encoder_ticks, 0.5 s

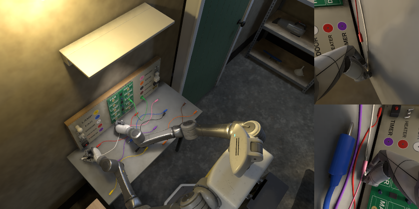R joints 53 -1 -68 42 -24 -50 27, 801 56 12, 65 -56 -50, 65 76 0, 0, tips 16 38 134, 17 61 136, 7 47 77, -11 43 69. L joints 22 27 -24 75 -20 -34 -11, 770 390 11, 55 67 -50, -77 64 0, 0, tips 16 -38 134, 17 -61 135, 7 -47 78, -11 -43 69. Torso joints 808. Base. Camera 113 529 1492, 35 -43 -83, -72 -69 6
2647,2035,1269,2530,1778,1484,2357,0,16,38,134,17,61,136,7,47,77,-11,43,69,2295,2353,1774,2907,1823,1657,1926,0,16,-38,134,17,-61,135,7,-47,78,-11,-43,69,808,0,0,2048

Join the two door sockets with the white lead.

2637,2069,1300,2653,1806,1414,2281,0,17,48,132,19,51,133,7,47,72,-11,44,63,2291,2389,1763,2996,1878,1587,1901,0,18,-48,131,18,-53,133,7,-47,73,-11,-44,63,808,0,0,2048
